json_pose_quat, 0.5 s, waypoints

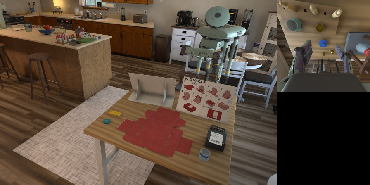R 595 305 184, 0 0 -100, 37 -93 0, 74. Base. Camera 2201 1063 927, -59 -65 -48, -75 66 2
{"arm": {"position": [0.595, 0.305, 0.184], "rotation": [0.002, 0.982, 0.187, -0.003], "gripper": 0.074}, "base": [0.000, 0.000, 0.000]}

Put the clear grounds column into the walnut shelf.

{"arm": {"position": [0.595, 0.437, 0.140], "rotation": [-0.001, 0.982, 0.188, 0.000]}}
